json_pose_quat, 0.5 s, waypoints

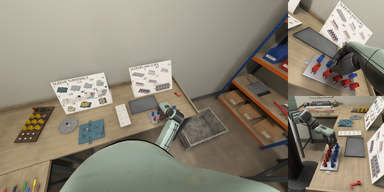R 487 -290 87, 13 -2 -99, 99 -9 13, 5, tips 20 47 149, 31 72 150, 9 70 150, -13 49 74. Base. Head -17 52. Camera 102 -22 884, 59 -18 -79, -29 -96 0
{"arm": {"position": [0.487, -0.290, 0.087], "rotation": [0.050, 0.737, 0.672, 0.043], "gripper": 0.005, "thumb": [0.020, 0.047, 0.149], "index": [0.031, 0.072, 0.150], "middle": [0.009, 0.070, 0.150], "ring": [-0.013, 0.049, 0.074]}, "base": [0.000, 0.000, 0.000], "head": [-0.298, 0.908]}

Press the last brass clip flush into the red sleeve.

{"arm": {"position": [0.488, -0.291, 0.078], "rotation": [0.054, 0.737, 0.672, 0.046], "gripper": 0.007, "index": [0.031, 0.075, 0.150], "middle": [0.009, 0.071, 0.150]}}
